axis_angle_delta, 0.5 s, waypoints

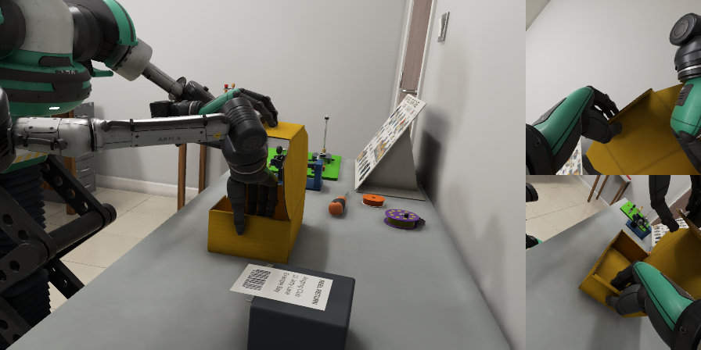R 525 -64 61, 0 3 -100, -8 100 3, 4, tips 15 37 124, 21 56 125, 4 56 125, -13 56 122, -28 55 109. L 529 46 216, 89 2 -45, -45 7 -89, 16, tips 16 -32 124, 21 -64 125, 4 -63 125, -13 -60 122, -26 -60 109. Base. Camera 714 -755 344, -22 94 -26, 97 24 8

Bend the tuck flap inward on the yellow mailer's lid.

right position: 0.0 0.0 0.0; rotation: -0.03 0.04 -1.00 0.2; gripper: 0.0; thumb: 0.1 2.0 -0.7; index: -0.1 -0.9 -0.4; middle: 0.0 -0.4 -0.3; ring: 0.0 -0.4 -0.2; little: 0.0 -0.1 0.0
left position: -1.6 2.6 0.8; rotation: -0.44 0.90 0.02 10.5; gripper: 3.1; thumb: -0.1 0.8 0.1; index: 0.0 -0.7 0.0; middle: 0.1 -0.8 0.1; ring: 0.0 -1.1 -0.1; little: -0.1 -1.1 0.0
base: 0.0 0.0 0.0
